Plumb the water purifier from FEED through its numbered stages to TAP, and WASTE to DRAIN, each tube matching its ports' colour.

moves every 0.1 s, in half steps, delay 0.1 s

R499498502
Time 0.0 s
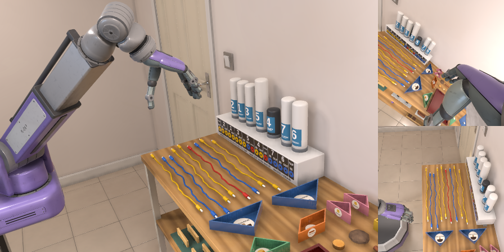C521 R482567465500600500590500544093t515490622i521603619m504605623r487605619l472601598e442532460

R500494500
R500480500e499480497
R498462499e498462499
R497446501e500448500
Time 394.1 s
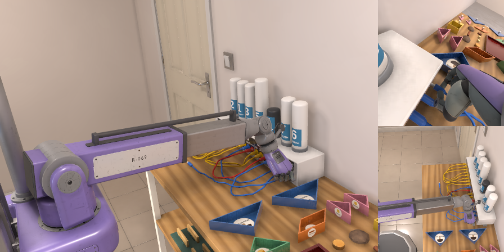C521 R569682545509593535545528415000t518537604i519558603m507533570r492529564l483531556e528624535

R509496504500502500500
R507498503t502516488i503486491r500500499
R506498502500502500500t500502499i500499499r500500499l500500501
Rt500499500i500501500r499500500l500500499
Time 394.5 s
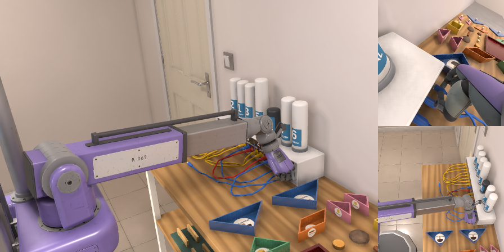C521 R570682546509593535544528415000t517537605i519559604m507533570r492529564l483531556e530624536

Rr499500500l500500499
R502500501t501499500i500499500r500500499l501500500
Rt501498500i500500499r501500500
Rt501495499i500503500l500500501
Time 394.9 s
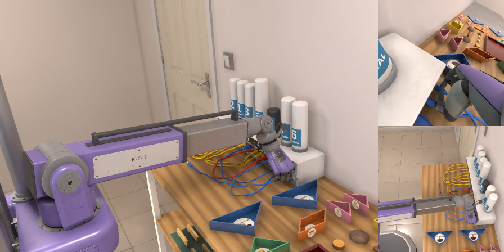C521 R571682546509593535544528415000t517535605i519560604m507533570r492529564l483531556e530624536

Rt500493500i499505500m500501507r500501507l500499505
Rt501494500i499506501m500501506r499500506l500500509
Rt500496500i499502501m500502511r499502511l500501511
R493498497494502500500t501498500m500501505l500502509
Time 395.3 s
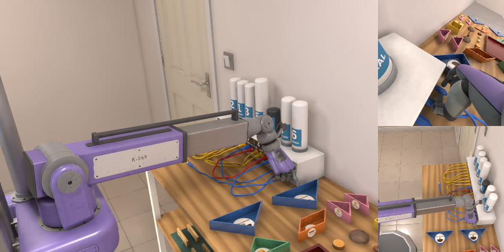C521 R571682546509593535544528415005t518530604i518566605m507534576r492529571l483531563e530624536

R481498493478506500500i500499500m500500507r499502506
R476498491471506502500t500502501i501498500m499502507r499501503l500501504
R481498493478504500500t500504500i501495499
Rt499505500
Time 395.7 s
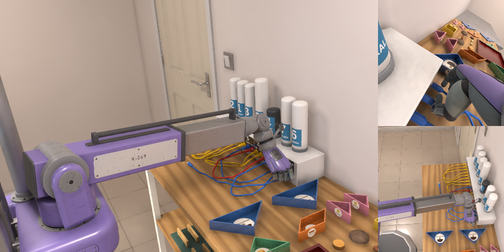C521 R568682545509597523542517411005t518530604i518564605m506535584r491531578l482532569e529625541

Ri500495499m500501502
Rt499503500i500495499
Rt500502500
Rt500502500i501495499
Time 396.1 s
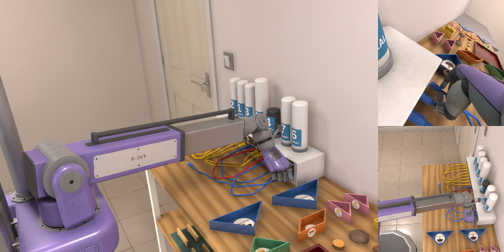C521 R567682544510597521541515410000t517535604i519558604m506536587r491531578l482532570e528625542

Rt500503500i500501500
Rt500504500i500501500
Rt501503497i501496497
Rt502513491i503485490m500499497r500499496l501500498
